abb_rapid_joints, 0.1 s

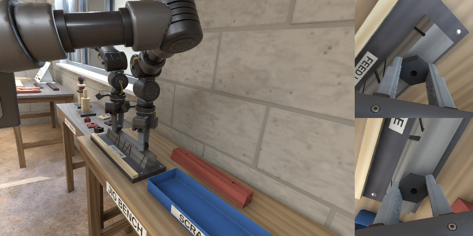R joints 106 23 -120 113 -63 4 48, 474 -181 77, 0 0 -100, 78 62 0, 34. L joints 105 3 -117 103 -62 9 -51, 468 40 77, 0 0 -100, 86 51 0, 34. Torso joints 739. Camera 130 -748 392, 63 72 -29, 77 -63 9
T_ROB_R: MoveAbsJ [105.6,23.4,-119.8,113.2,-62.9,4.3,48.4], vmax, fine, tool0;
T_ROB_R: g_MoveTo 33.7;
T_ROB_L: MoveAbsJ [104.6,2.6,-116.7,102.6,-61.9,8.7,-50.8], vmax, fine, tool0;
T_ROB_L: g_MoveTo 33.6;
Set_torso [739.0];

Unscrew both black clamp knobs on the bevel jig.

T_ROB_R: MoveAbsJ [107.0,22.4,-122.5,113.1,-60.3,4.9,18.7], vmax, fine, tool0;
T_ROB_R: g_MoveTo 0.3;
T_ROB_L: MoveAbsJ [102.1,3.8,-113.2,102.1,-65.5,7.0,-22.8], vmax, fine, tool0;
T_ROB_L: g_MoveTo 0.3;
Set_torso [740.9];
